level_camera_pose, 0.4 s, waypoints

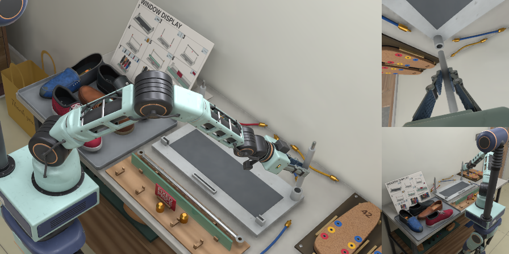R 465 1213 1143, 76 60 26, -32 0 95, 19. Base. Camera 1380, 7 68 73, 100 -10 0
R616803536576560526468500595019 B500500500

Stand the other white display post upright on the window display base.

R617806536576559526468499595000
